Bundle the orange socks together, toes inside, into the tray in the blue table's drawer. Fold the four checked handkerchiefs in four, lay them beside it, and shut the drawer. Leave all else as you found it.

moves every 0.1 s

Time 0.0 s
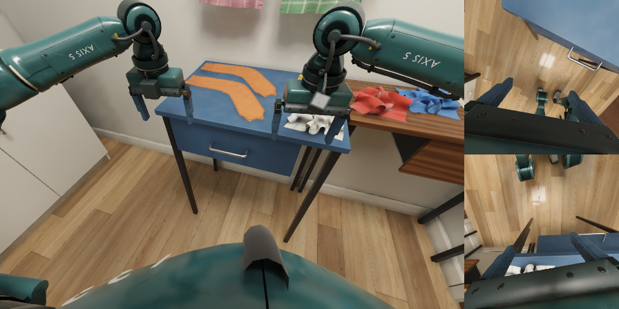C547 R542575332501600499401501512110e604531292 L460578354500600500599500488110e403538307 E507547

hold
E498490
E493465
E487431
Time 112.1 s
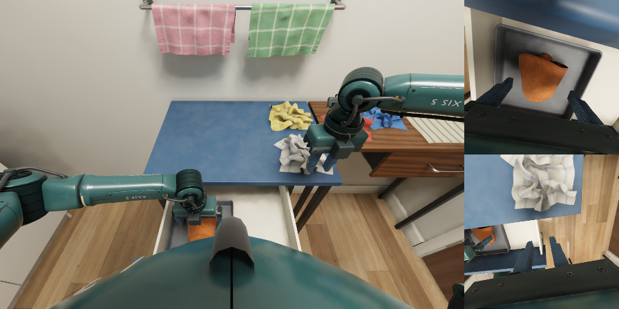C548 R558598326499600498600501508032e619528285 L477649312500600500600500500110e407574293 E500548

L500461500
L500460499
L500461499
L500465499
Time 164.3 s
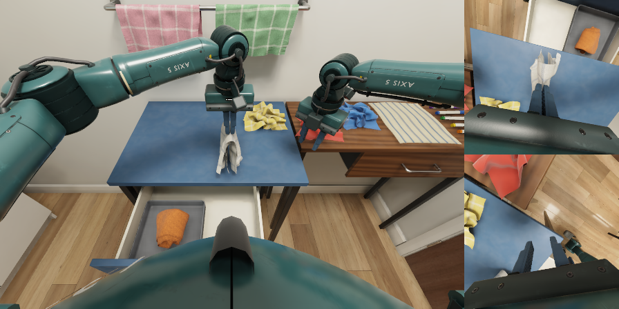C548 R559602351500600500571500430034e608531296 L500590352500600500400500500003e437540313 E500548

hold
hold
hold
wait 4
L500499496
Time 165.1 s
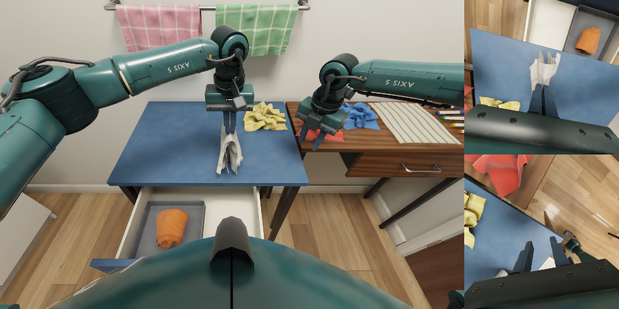C548 R559602351500600500571500430034e608531296 L500590352500600500400500500003e437540313 E500548

L501499491501500499500
L502498485501500498500
L502498480500499498500
L503498474499500497500
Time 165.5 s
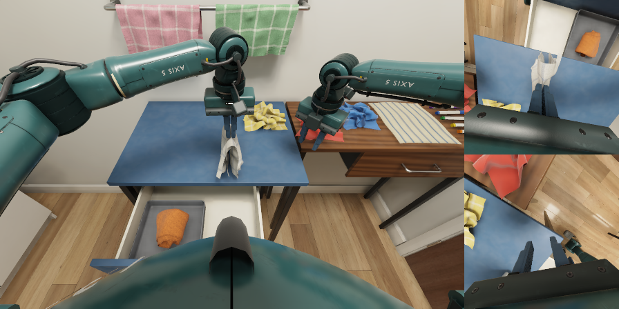C548 R559602351500600500571500430034e608531296 L501589346502600501400502500003e433540312 E500548

L503499471500500497500
L504500469500500496500
L504501470500500496500
L505502470499500496500
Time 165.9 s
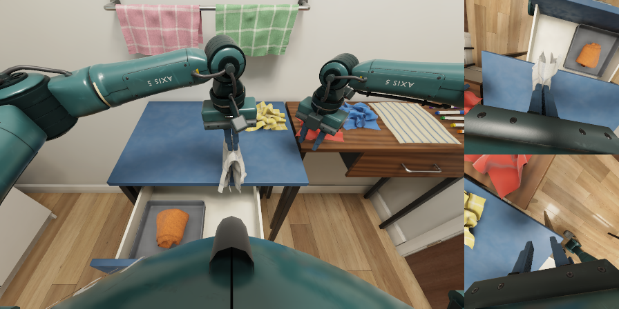C548 R559602351500600500571500430034e608531296 L503589334508600501400508500003e427542311 E500548

L505503469500500496500
L505506468500500495500
L506509468500500495500
L506513469499500495500
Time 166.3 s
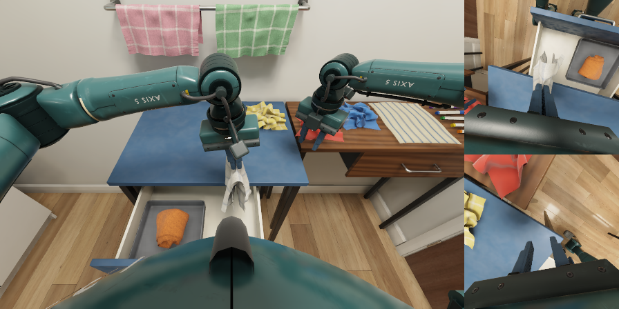C548 R559602351500600500571500430034e608531296 L505591321514599501401514500003e423545310 E500548

L507516470499500494500
L506518472500500494500
L505519476500500494500
L505520481500500494500
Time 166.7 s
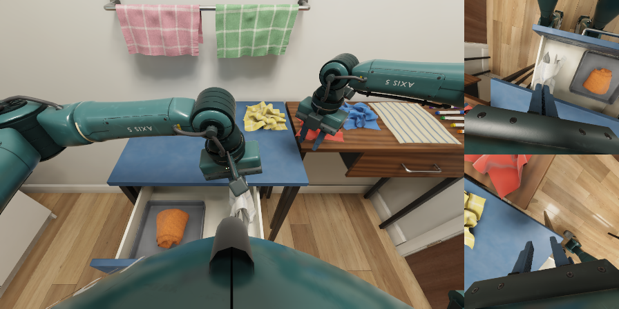C548 R559602351500600500571500430034e608531296 L508599309523597501403523499003e421552308 E500548

L505521485500500493500
L504525488500500493500
L503528491500500492500
L503531493500501492500
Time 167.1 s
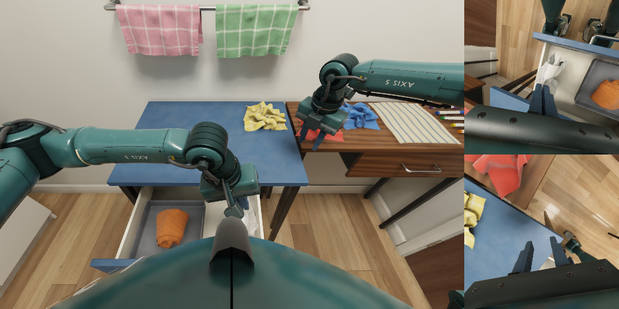C548 R559602351500600500571500430034e608531296 L509609303532595501405532499003e417560304 E500548

L503533494500500492500
L503532496500500493500
L503532499500500494500
L504531500500500495500
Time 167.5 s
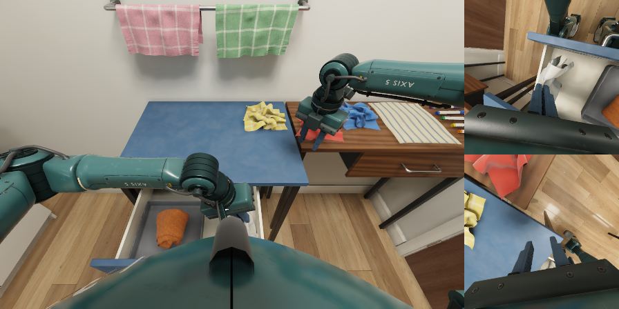C548 R559602351500600500571500430034e608531296 L511622302542591501409542500003e413570299 E500548

L504531500500500496500e499514492
L504527501500500497500
L503523501500500498500
L503516500500500498500
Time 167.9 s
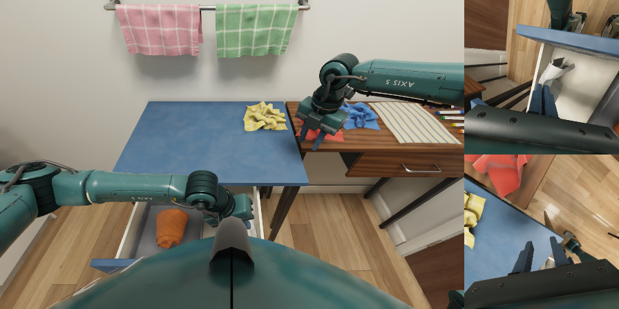C548 R559602351500600500571500430034e608531296 L512634302546589500411546500003e413575296 E500548

L502511500
L501506500
hold
hold
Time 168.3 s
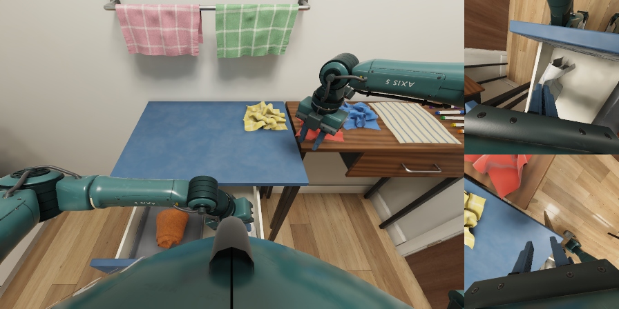C548 R559602351500600500571500430034e608531296 L513637302547588500412547500003e413577295 E500548

hold
hold
hold
hold
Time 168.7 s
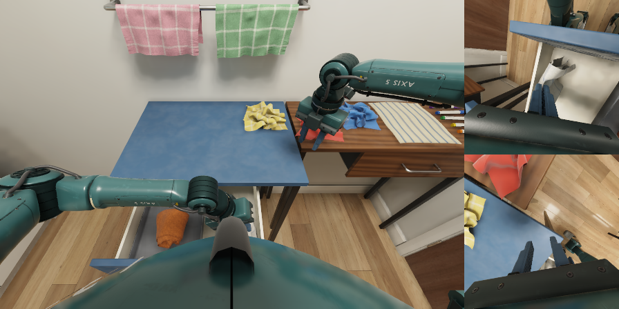C548 R559602351500600500571500430034e608531296 L513637302547588500412547500003e413577295 E500548

hold
hold
L500496500500500501500
L500491500500500502500
L501485499500500504500
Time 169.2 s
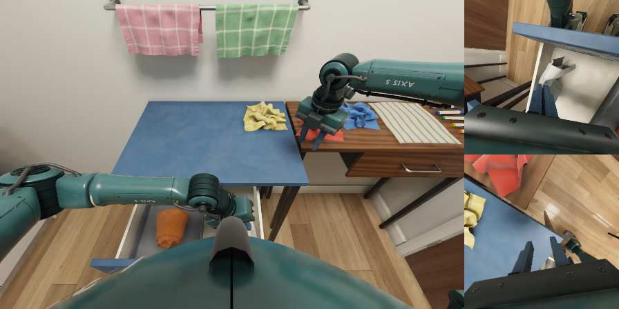C548 R559602351500600500571500430034e608531296 L513634302545589500411545500003e414576296 E500548

L502481499500500505500
L505477499500500506500
L507475500500500507500
L509476499500500508500e523483517
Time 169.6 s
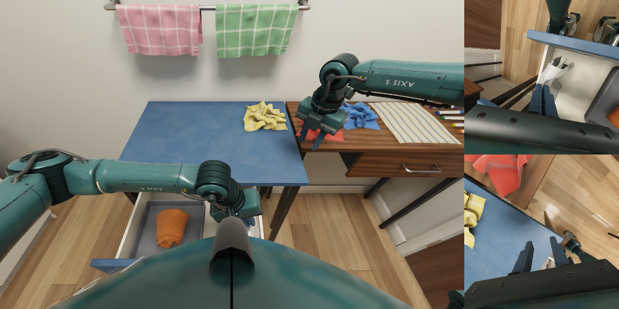C548 R559602351500600500571500430034e608531296 L515625301537593500407537500003e419572300 E500548

L511478499499500508500
L517480500499500508500
L522482500500500507500
L526486500500500506500
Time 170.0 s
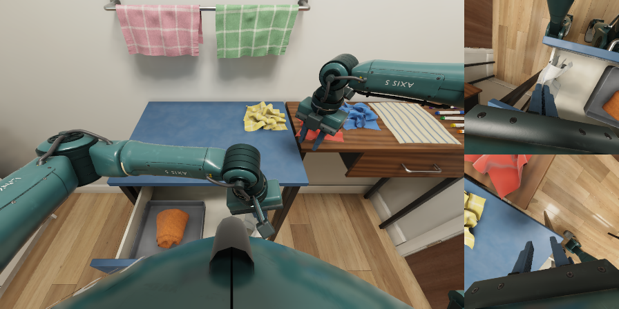C548 R559602351500600500571500430034e608531296 L522617301527596500404527500003e431566307 E500548

L526492500500500504500
L528500500
L529506500
L527513500
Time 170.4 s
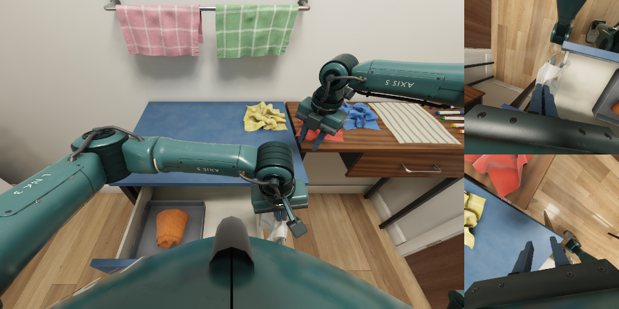C548 R559602351500600500571500430034e608531296 L534618302524597500403524500003e445565308 E500548

L522516500
L512520500500500498500
L502523500500500496500
L493527500500500494500
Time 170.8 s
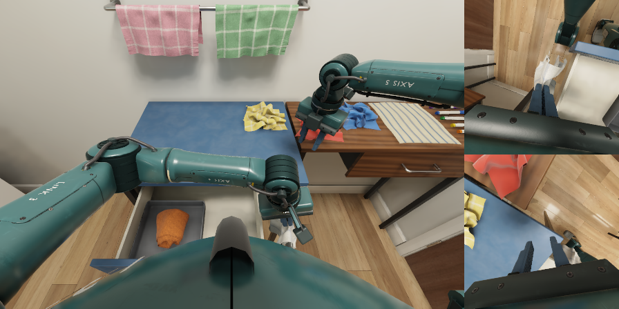C548 R559602351500600500571500430034e608531296 L538627301527596500404527500003e449570306 E500548

L490527501501500492500
L487522501501500491500
L483515500500500491500
L477510500500500491500
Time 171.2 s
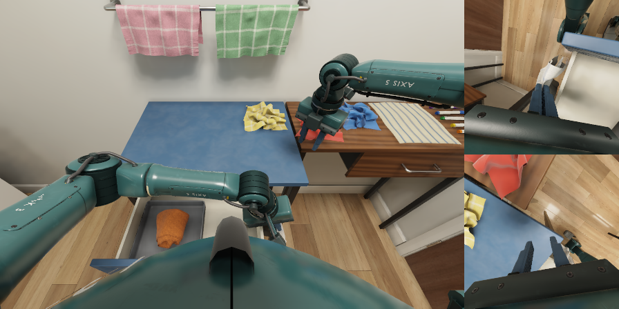C548 R559602351500600500571500430034e608531296 L532635301539592500408539500003e438576303 E500548

L473509500500500491500
L472509500500500493500e461503489
L473509500500500496500e468499491
L474511500
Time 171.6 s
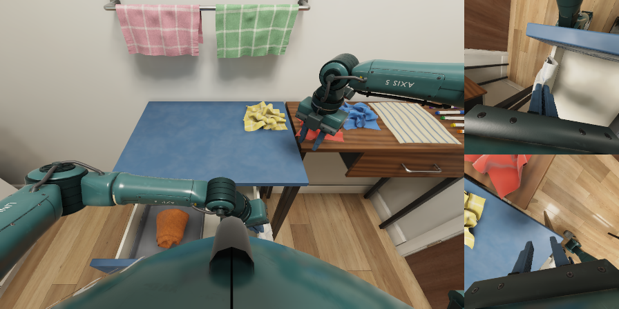C548 R559602351500600500571500430034e608531296 L520638301547588500412547500003e422577298 E500548

L475513500
L475514500
L476514501
L477516500500500501500
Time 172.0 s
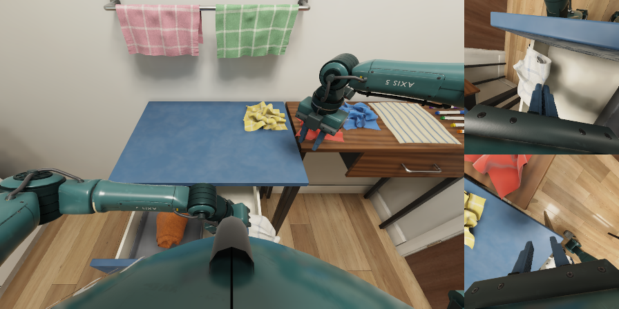C548 R559602351500600500571500430034e608531296 L510644301547588500412547500003e413578294 E500548

L478517500500500503500
L479517500500500506500
L479518501500500508500e497497500
L480519500500500510500
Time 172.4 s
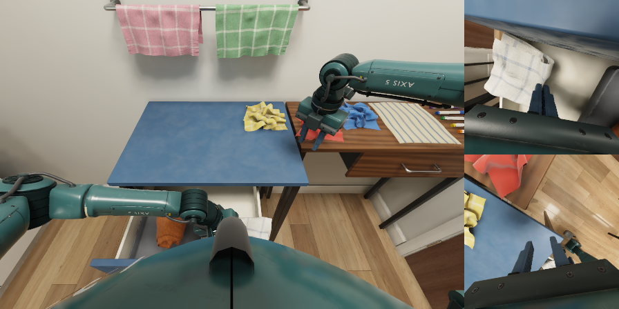C548 R559602351500600500571500430034e608531296 L501652301539592500408539500003e409578292 E500548

L481519500500500511500
L483517500500500511500
L486514500500500510500
L490511500500500508500
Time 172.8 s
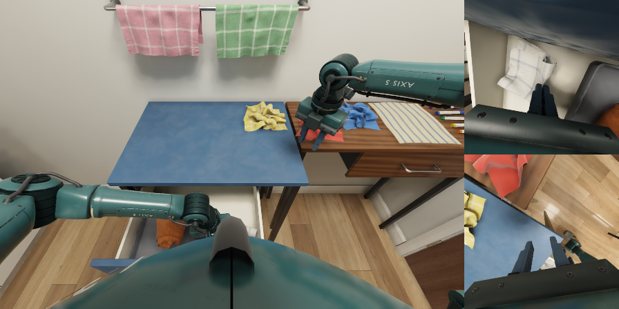C548 R559602351500600500571500430034e608531296 L495659301525597500403525500003e411578293 E500548

L493507500500500506500
L497503500
L499501501
hold
hold
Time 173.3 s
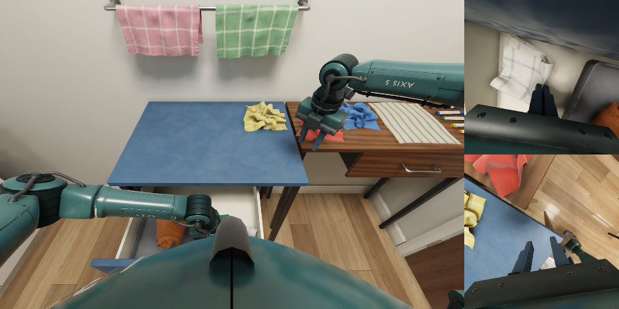C548 R559602351500600500571500430034e608531296 L493660301521598500402521500003e413579293 E500548

L498501500500499501500
L496502500500499502500
L492504500499500502500
L490505500499500502500
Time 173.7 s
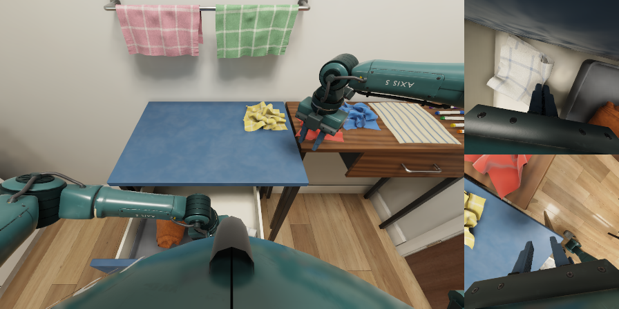C548 R559602351500600500571500430034e608531296 L491661301519598500402519499003e412579293 E500548

L489506500500500502500
L490507499
L493506500
L495504500
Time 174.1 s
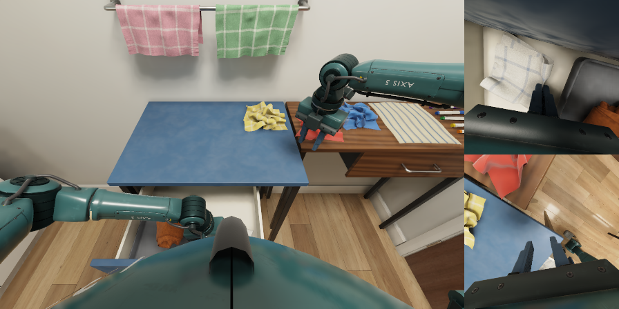C548 R559602351500600500571500430034e608531296 L488663301517598500402517499003e410579292 E500548

hold
L499501499
hold
hold
L499499500500500500515
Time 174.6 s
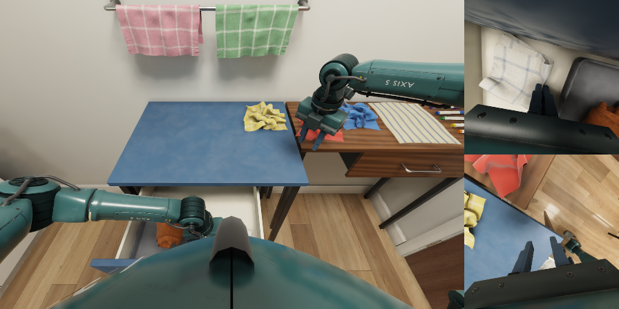C548 R559602351500600500571500430034e608531296 L487664301517598500402517500003e410579291 E500548

L498499500
L497498501
L496498501
L497498501
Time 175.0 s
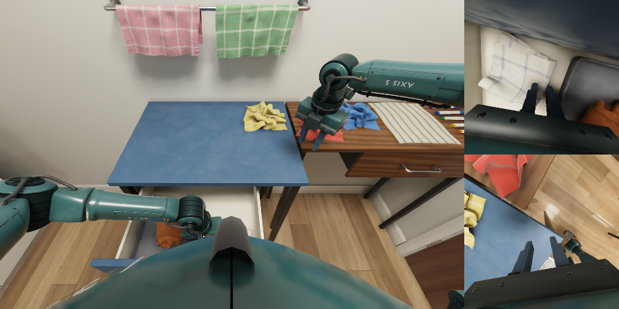C548 R559602351500600500571500430034e608531296 L486663301517598500402517500018e409578291 E500548

L498498500
hold
hold
L499500501
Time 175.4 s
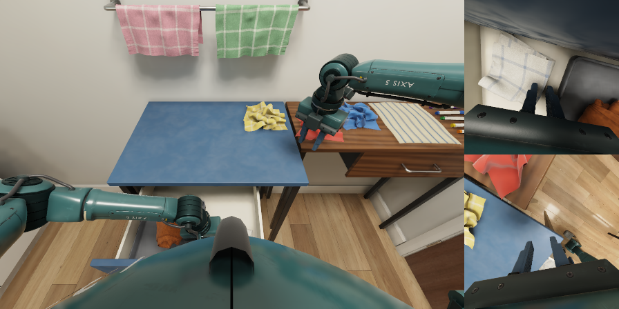C548 R559602351500600500571500430034e608531296 L486663301517598500402517500018e408578291 E500548

hold
hold
L499498500500501501500
L497494500
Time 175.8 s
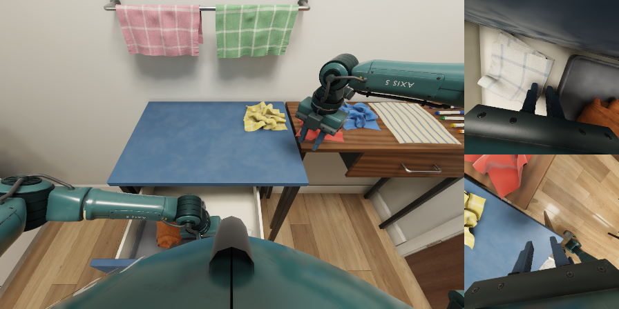C548 R559602351500600500571500430034e608531296 L485662302517599500401517500018e408578291 E500548

L496489500500500502500e497492504
L495486500500500502500e497490505
L496482499500500503500
L498478499500500504500
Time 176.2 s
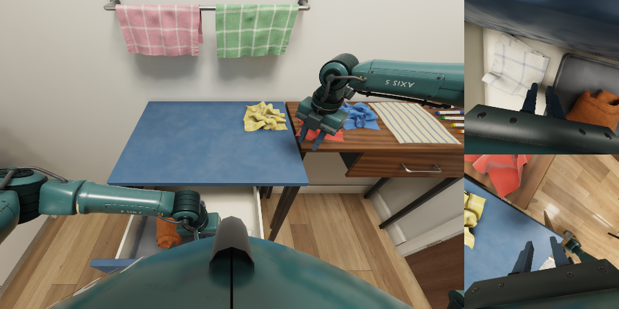C548 R559602351500600500571500430034e608531296 L483655301513599500401513500018e407574293 E500548

L500476500500500505500
L501477500500500505500
L501477500500500505500
L502477500500500505500
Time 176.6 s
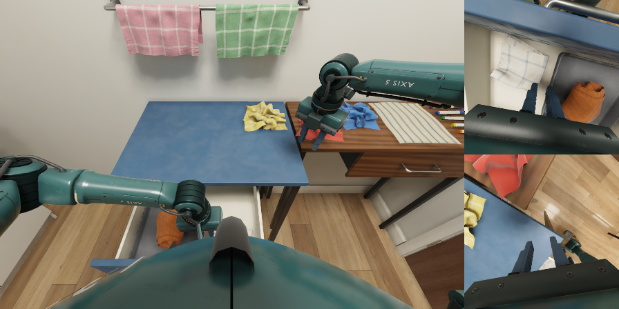C548 R559602351500600500571500430034e608531296 L483645302506600500400506500018e408570296 E500548

L502479500500500505500
L502482499500500504500
L501486500500500503500
L501491500500500502500
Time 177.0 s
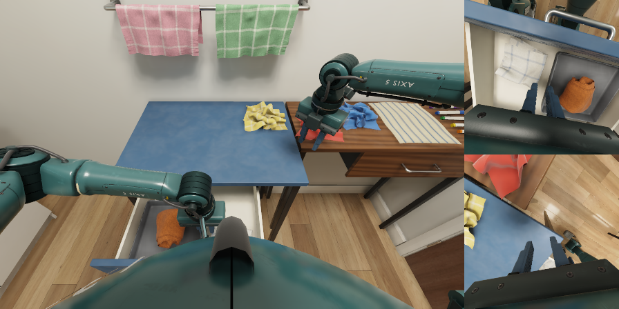C548 R559602351500600500571500430034e608531296 L484639302501600500400501500018e410567299 E500548

L501496500
hold
hold
hold
R500500500500500500473 L500495500500500501489
